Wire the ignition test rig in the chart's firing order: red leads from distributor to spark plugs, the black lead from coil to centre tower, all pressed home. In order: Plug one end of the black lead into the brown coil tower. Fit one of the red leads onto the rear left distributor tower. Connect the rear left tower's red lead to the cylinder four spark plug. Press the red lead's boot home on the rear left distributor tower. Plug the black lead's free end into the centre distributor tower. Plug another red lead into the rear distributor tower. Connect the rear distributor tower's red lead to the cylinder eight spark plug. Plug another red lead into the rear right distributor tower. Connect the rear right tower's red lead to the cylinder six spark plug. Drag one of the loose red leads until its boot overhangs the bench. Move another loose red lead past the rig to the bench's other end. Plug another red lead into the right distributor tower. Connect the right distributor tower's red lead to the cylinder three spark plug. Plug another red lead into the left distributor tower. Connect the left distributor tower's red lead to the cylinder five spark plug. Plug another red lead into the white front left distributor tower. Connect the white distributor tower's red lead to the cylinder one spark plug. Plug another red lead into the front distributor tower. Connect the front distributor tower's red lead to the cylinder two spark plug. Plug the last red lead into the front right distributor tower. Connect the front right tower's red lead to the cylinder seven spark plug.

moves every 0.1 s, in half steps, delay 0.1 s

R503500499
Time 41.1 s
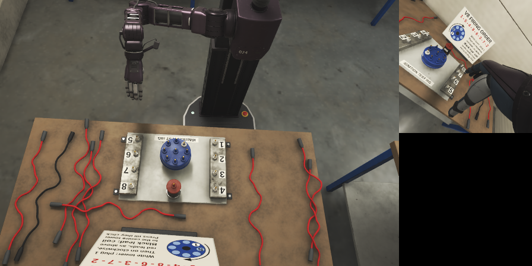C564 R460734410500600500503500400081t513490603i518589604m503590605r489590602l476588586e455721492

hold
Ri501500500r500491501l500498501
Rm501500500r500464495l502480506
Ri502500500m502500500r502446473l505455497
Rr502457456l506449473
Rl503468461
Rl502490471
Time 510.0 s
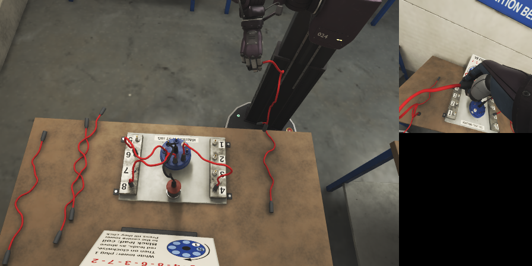C564 R559681399532594487482493402000t499538599i517547606m505547606r492534556l482533550e523666485

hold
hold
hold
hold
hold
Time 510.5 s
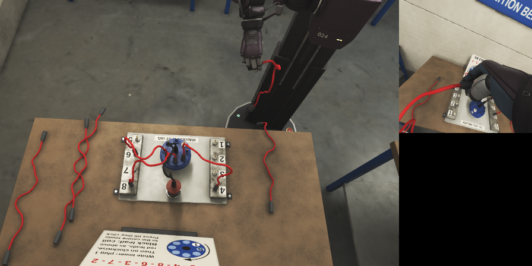C564 R559681399532594487482493402000t499538599i517547606m505547606r492534556l482533550e523666485

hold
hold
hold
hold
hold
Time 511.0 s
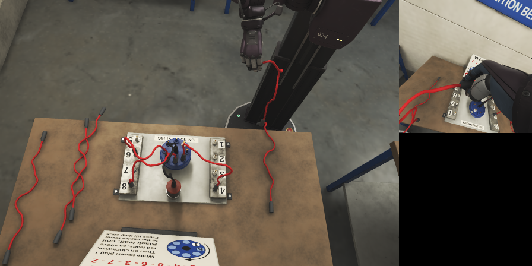C564 R559681399532594487482493402000t499538599i517547606m505547606r492534556l482533550e523666485

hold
R490496489499514493500
R477494479497528488500
R472494474494536484500
R476496476492536483500
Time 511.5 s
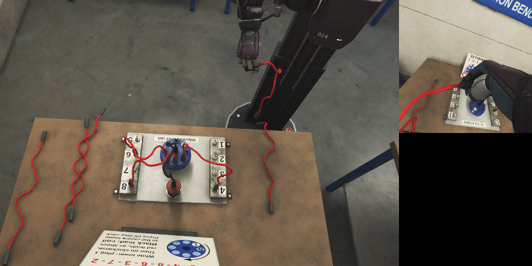C564 R555681396536591480467493406000t499538599i517547606m505547606r492534556l482533550e523666485

R478496477492534483500
R477494479492534483500
R472492474491528485500
R471490472493520490500
R478494477496512494500
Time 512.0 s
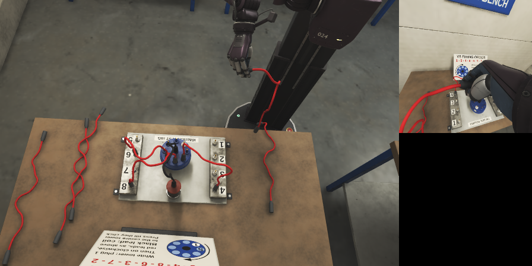C564 R548679389541584465443493418000t499538599i517547606m505547606r492534556l482533550e523667485

R489496486
R498500495
hold
R503500499
R503500499
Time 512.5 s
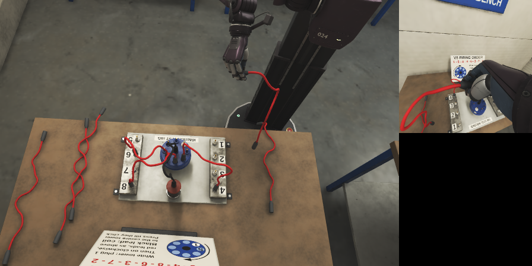C564 R547679387541583463441493419000t499538599i517547606m505547606r492534556l482533550e523667483

hold
hold
hold
hold
hold
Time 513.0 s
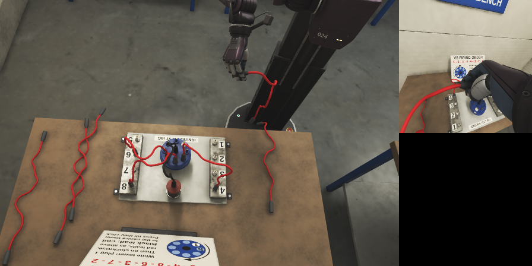C564 R546679387541583463441493419000t499538599i517547606m505547606r492534556l482533550e523667483

R504498500
hold
hold
hold
hold
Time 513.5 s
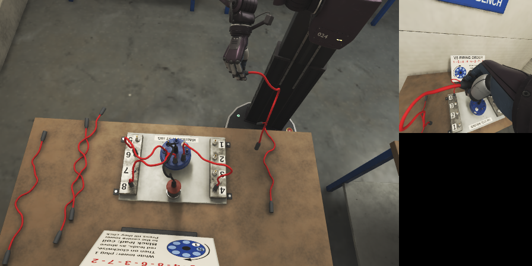C564 R547679387541583463441493419000t499538599i517547606m505547606r492534556l482533550e523667483

hold
hold
B500498500
B501495500
B503490500
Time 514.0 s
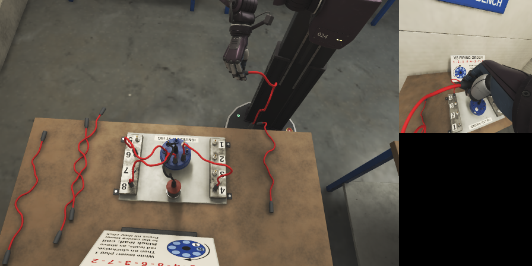C564 R546679387541584463441493419000t499538599i517547606m505547606r492534556l482533550e522667484

B505484500
B506479500
B507474501
B508469501
B510465500
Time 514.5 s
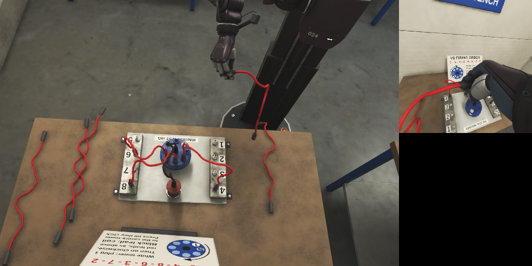C564 R535679387541584463441493419000t499538599i517547606m505547606r492534556l482533550e514667484

B511461500
B512456501
B513453501
B514450500
R503500499 B514447500
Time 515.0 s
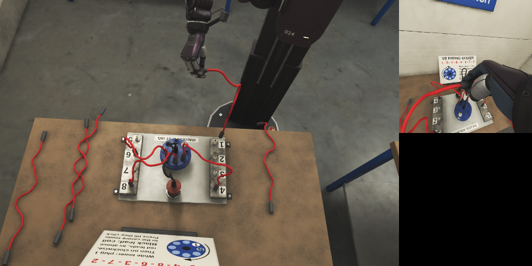C564 R512679387541584463442493419000t499538599i517547606m505547606r492534556l482533550e491667484

B515445501
B516443501
B517440501
B516439501
B517438501
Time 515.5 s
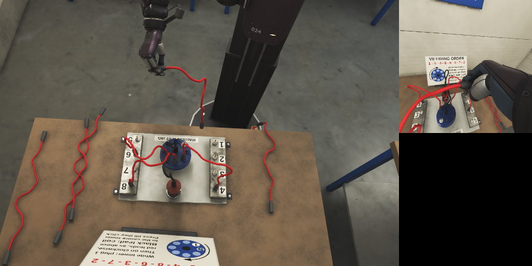C564 R481679387541584463442493419000t499538599i517547606m505547606r492534556l482533550e460667483

B517437501
B517437501
B517439501
B517439500
B516441500
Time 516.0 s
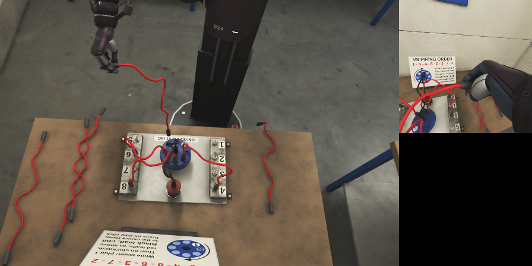C564 R444679387541583464442493419000t499538599i517547606m505547606r492534556l482533550e419667483

B515443501
B515444501
B515446501
B514449501
B513453501
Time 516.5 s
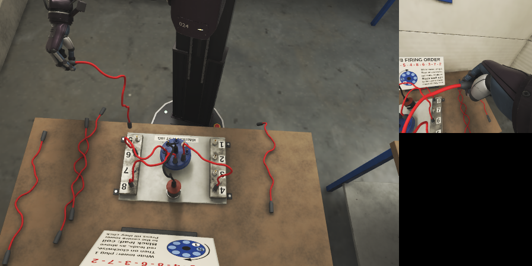C564 R417679387541583464442493419000t499538599i517547606m505547606r492534556l482533550e395667483

B512456500
B511461500
B510465500
B509469501
B507474500
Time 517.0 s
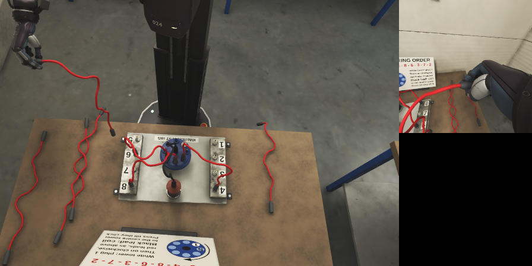C564 R395679387541583464442493419000t499538599i517547606m505547606r492534556l482533550e372667483

B505479500
B504483500
B503489500
B502494500
hold
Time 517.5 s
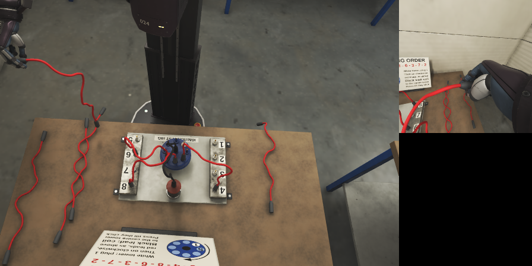C564 R385679387541583464442493419000t499538599i517547606m505547606r492534556l482533550e360667483

hold
hold
hold
hold
hold
